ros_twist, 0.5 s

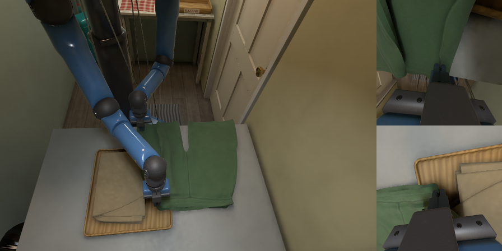R 651 -207 67, 21 -12 -97, -50 -87 0, 5. L 281 -64 15, 0 0 -100, -50 -87 0, 3. Base. Camera 847 -314 937, -40 41 -82, 60 79 10

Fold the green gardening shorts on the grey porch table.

right_twist: {linear: {x: 0.000, y: 0.000, z: 0.000}, angular: {x: 0.00, y: 0.00, z: 0.00}}
right_gripper: {position: 0.001}
left_twist: {linear: {x: 0.001, y: 0.000, z: 0.000}, angular: {x: 0.00, y: 0.00, z: 0.00}}
left_gripper: {position: 0.006}
cmd_vel: {linear: {x: 0.000, y: 0.000}, angular: {z: 0.000}}
